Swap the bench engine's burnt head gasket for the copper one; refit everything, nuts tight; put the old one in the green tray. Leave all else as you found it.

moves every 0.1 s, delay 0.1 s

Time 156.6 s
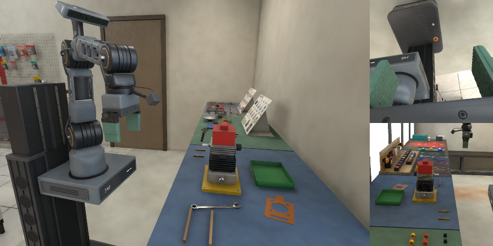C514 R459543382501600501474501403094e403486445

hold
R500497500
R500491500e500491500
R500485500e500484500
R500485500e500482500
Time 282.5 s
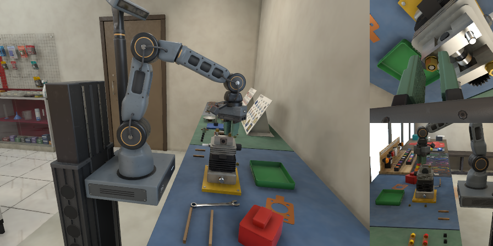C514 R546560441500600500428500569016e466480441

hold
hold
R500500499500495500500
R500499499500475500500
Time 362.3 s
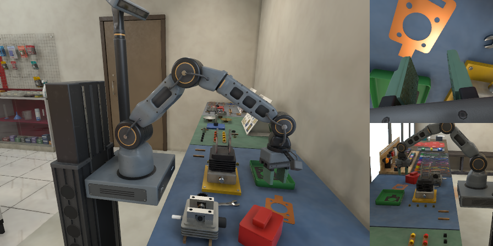C514 R576590403500600500403500476039e503501425

hold
R502505499500507500511
R508518498500524500500
R514530497500538500540
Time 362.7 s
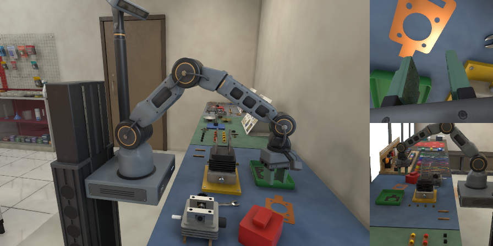C514 R576591403500600500401500484036e505503425

R516536498500543500540
R513530498500537499540
R507516499500521499540
R502504499500507499534
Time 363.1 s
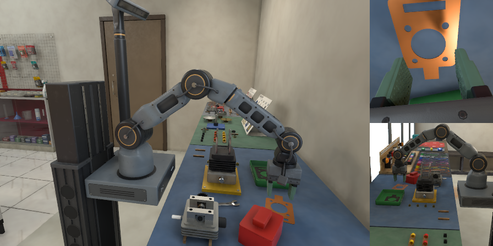C514 R582605402500600500408500540069e512511423

R500499500
hold
hold
hold
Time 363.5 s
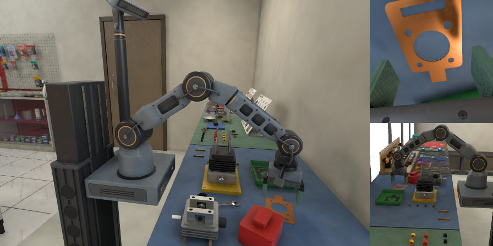C514 R582605402500600500409500540094e512511423

R500512499
R499523498
R499525498500499501500
R500518499
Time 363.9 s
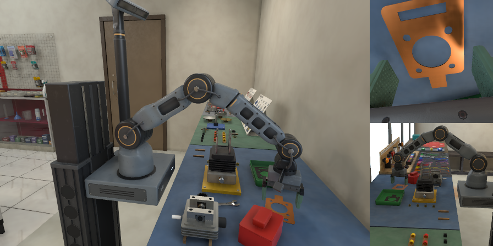C514 R582611401500600500408500540094e514515422

R500513500
R500510500
hold
R499506500
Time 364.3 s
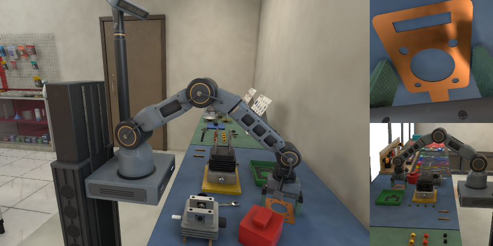C514 R582615401500600500408500539094e515517421

hold
hold
R499504500
R499503500499500500497
hold
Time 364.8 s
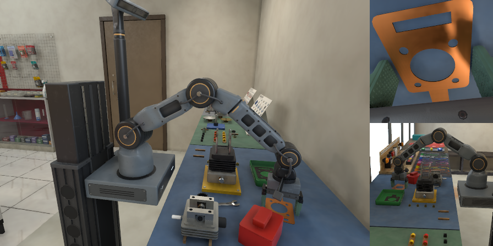C514 R582615401500600500408500540094e515516421

hold
hold
R500503500500500500497
hold
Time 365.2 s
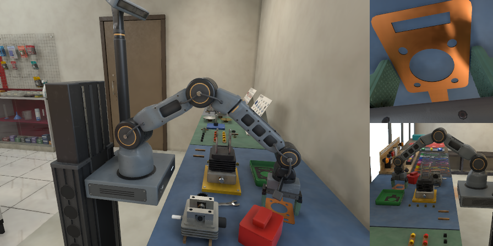C514 R582615401500600500408500540089e515516421

R500503500499500500497
hold
R500503500500500500497
hold
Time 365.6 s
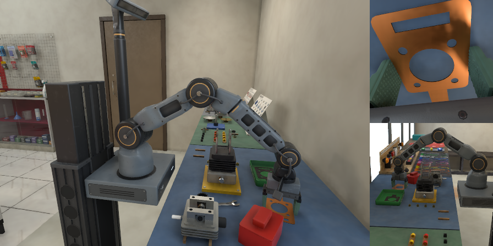C514 R582615401500600500408500539086e515516421

hold
hold
R500500500
R500497500
R500494500
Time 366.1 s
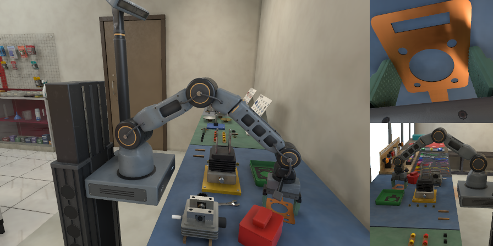C514 R582615401500600501408500539086e515516421

R500492500
hold
hold
hold
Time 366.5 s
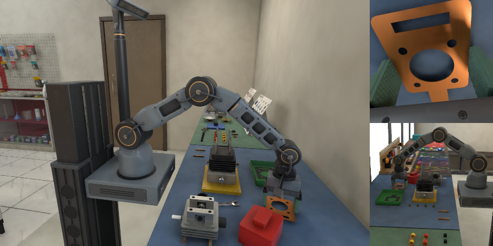C514 R582613401500600500408500539086e515515422

R497488501500490500500
R493476501500480500500
R491470501500476500500
R492472501500477501500
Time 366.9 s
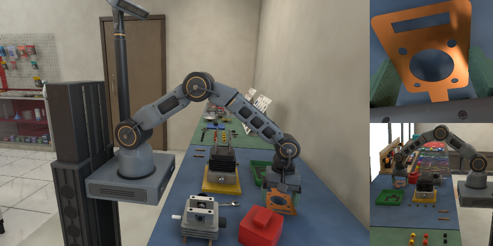C514 R580605402501600500402500517086e511510423

R493473502500477501500
R492472502500476500500
R491472502500476500500
R491473503500476501500
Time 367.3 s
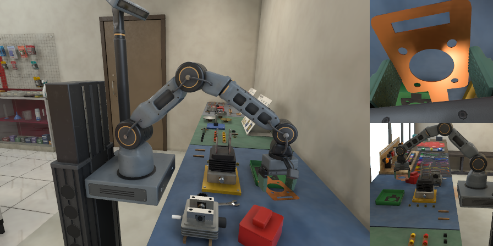C514 R576591403500600500402500478086e505502424

R491474504500476501500
R491475505500476500500
R490475506500477500500
R489476507500477501500
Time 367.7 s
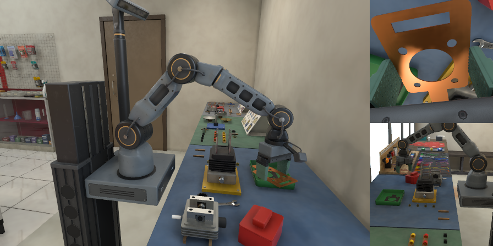C514 R572582405500600500414500449086e498496427

R488476508500476501500
R488478509500476500500
R488478511500476500500
R487479512500476501500
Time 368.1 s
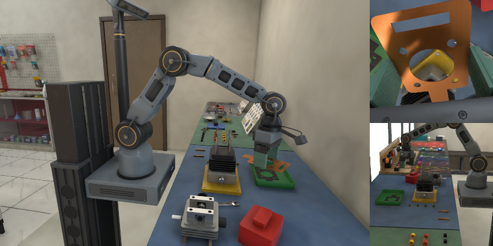C514 R567572409500600500437500422086e491491430

R486479512500477501500
R485480513500477500500
R485481514501476500500
R485482516501476501500
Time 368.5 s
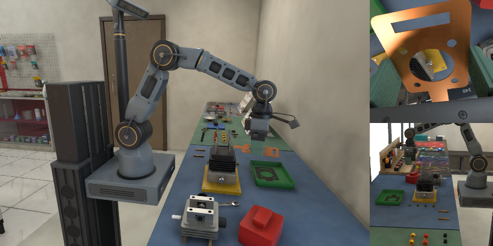C514 R561563414500600500468500405086e483486433

R485482516500476501500
R484482516500477500500
R484482516500477500500
R483482517500476501500
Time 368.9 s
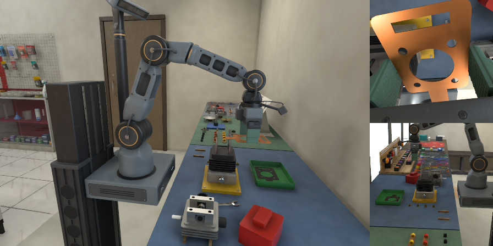C514 R555556421500600500503500400086e474483437

R484483517500476501500
R484483516500477500500
R485485515500477500500
R486487516500476501500
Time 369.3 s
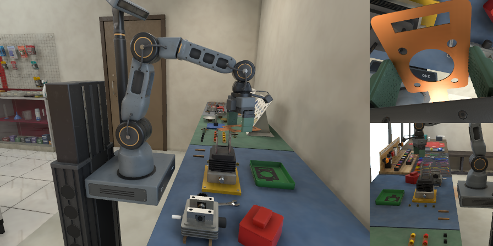C514 R547548429500600500542499409086e465480439

R488490516500476501500
R489493516501476501500
R490496515501477500500
R491498515500477500500
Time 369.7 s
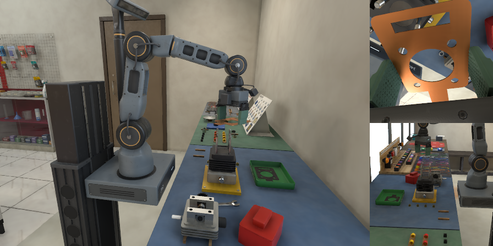C514 R543545435500600500568500426086e459479440

R493502515500476500500
R494505515500476501500
R496509514500477501500
R497513514500477500500
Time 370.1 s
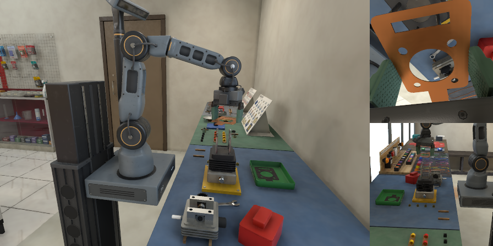C514 R540547442500600500589500454086e457479441

R499518514501476500500
R500520513501478500500
R501519508500486500500
R500516503
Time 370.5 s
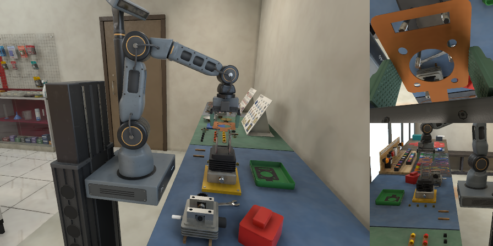C514 R540555447500600500598500483086e459479441

R500510500
hold
hold
hold
R500502500
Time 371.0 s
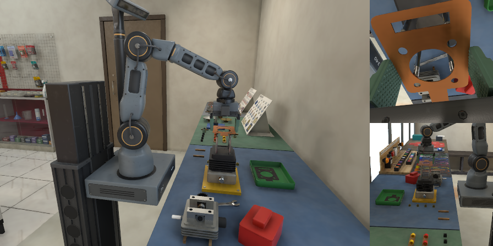C514 R540558447500600500599500483086e460480441

R500504500500500500508
hold
R499501500
hold
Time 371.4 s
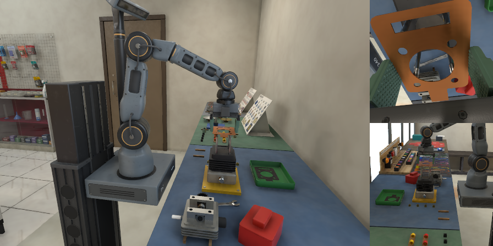C514 R540559447500600500599500483086e460480441

hold
hold
hold
hold
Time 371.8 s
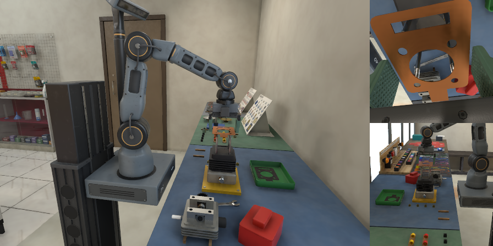C514 R540559447500600500599500483094e460480441

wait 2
R498500488
R496501477
R495501472
R495501473
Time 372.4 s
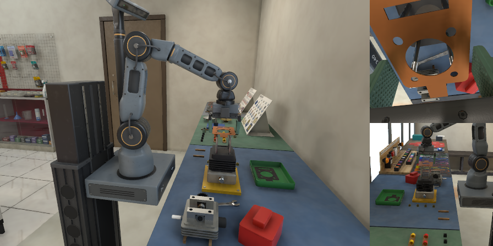C514 R538559439500600500599500483094e459479441

R495500473
R495500474
R497500484
hold
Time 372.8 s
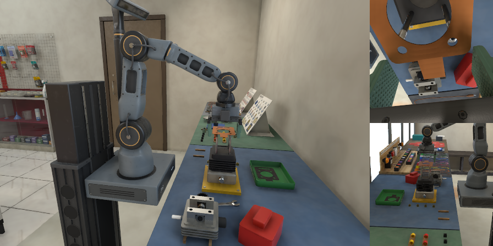C514 R536559429500600500599500483094e458479440

R500500500
R500500500500500500460
R500500500500500500460
R500500500500500500460
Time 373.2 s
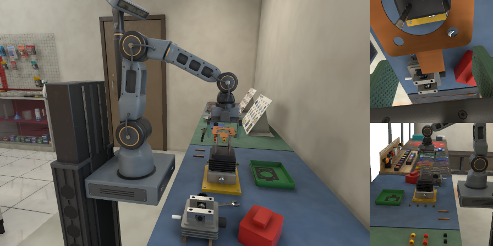C514 R536559429500600500599500483094e458479440

hold
R500500500500500500460
R500500500500500500460
R500500500500500500460
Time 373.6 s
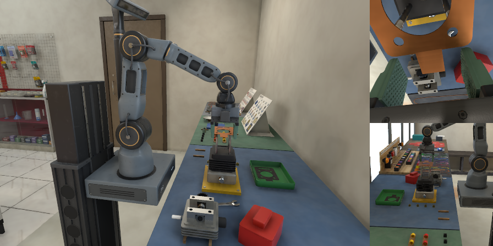C514 R536559429500600500599500483055e458479440

R500500500500500500463
hold
hold
hold
